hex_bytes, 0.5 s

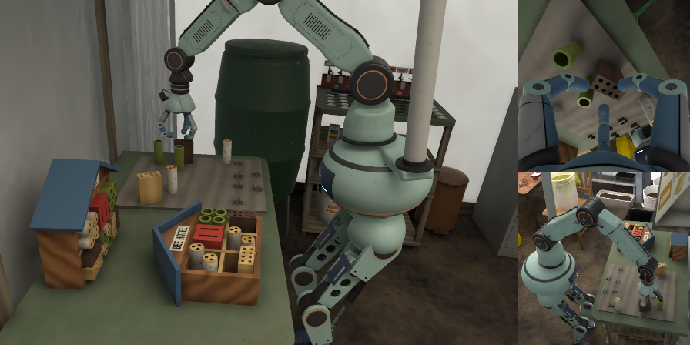R -225 479 1256, -1 100 0, 94 0 33, 45, tips 0 -31 132, 26 15 133, -26 15 133. Base. Camera 581, 3 43 90, 100 -7 0

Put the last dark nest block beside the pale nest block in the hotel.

7FD7FB8EF800800800AF1800800800800800800800800800800800800
